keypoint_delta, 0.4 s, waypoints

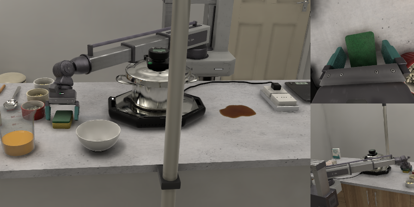R -326 675 1293, 3 84 -54, -100 0 -6, 94. Base. Camera 703, 2 42 91, 100 -4 0

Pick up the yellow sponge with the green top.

R500498500
